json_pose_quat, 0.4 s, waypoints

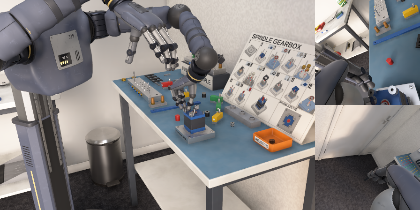R 559 -184 384, 0 0 -100, 100 0 0, 96, tips 15 -12 123, 21 106 124, 4 106 125, -13 107 122, -28 104 102. L 467 190 112, 0 0 -100, 96 -28 0, 13, tips 15 -33 125, 24 -60 125, 6 -61 126, -10 -43 56, -22 -42 51. Base. Camera 939 -806 575, -47 80 -38, 87 49 -5
{"right": {"position": [0.559, -0.184, 0.384], "rotation": [0.001, -0.707, -0.707, 0.000], "gripper": 0.096, "thumb": [0.015, -0.012, 0.123], "index": [0.021, 0.106, 0.124], "middle": [0.004, 0.106, 0.125], "ring": [-0.013, 0.107, 0.122], "little": [-0.028, 0.104, 0.102]}, "left": {"position": [0.467, 0.190, 0.112], "rotation": [0.000, -0.800, -0.600, 0.001], "gripper": 0.013, "thumb": [0.015, -0.033, 0.125], "index": [0.024, -0.060, 0.125], "middle": [0.006, -0.061, 0.126], "ring": [-0.010, -0.043, 0.056], "little": [-0.022, -0.042, 0.051]}, "base": [0.000, 0.000, 0.000]}

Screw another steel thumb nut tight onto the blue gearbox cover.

{"right": {"position": [0.559, -0.183, 0.383]}, "left": {"position": [0.467, 0.191, 0.112], "rotation": [0.002, -0.470, -0.882, -0.001], "gripper": 0.017, "thumb": [0.015, -0.031, 0.124], "index": [0.024, -0.062, 0.125], "middle": [0.007, -0.063, 0.126], "ring": [-0.010, -0.041, 0.061], "little": [-0.022, -0.040, 0.056]}}
